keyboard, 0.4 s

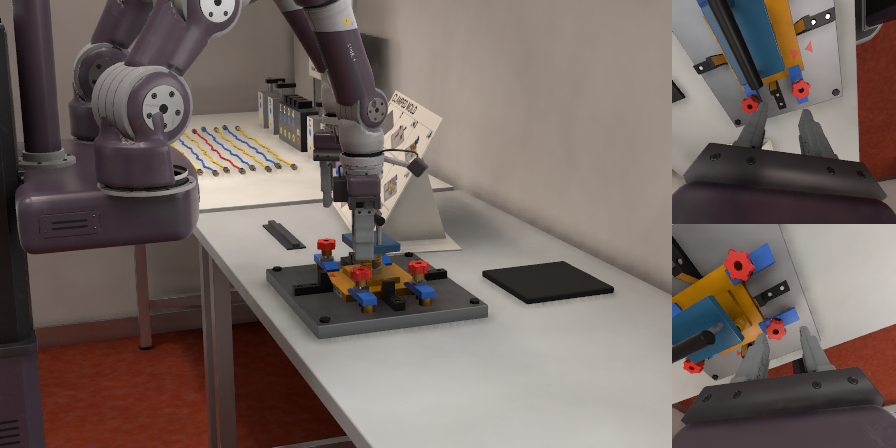R 36 468 1624, 0 100 -1, 6 -1 -100, 44. L 6 439 1828, 0 100 -2, -98 0 19, 45. Base. Camera 592, 0 26 97, 100 1 0

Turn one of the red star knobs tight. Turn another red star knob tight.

R> d3 f2 w12 q5 L> d43 f13 w12 q41
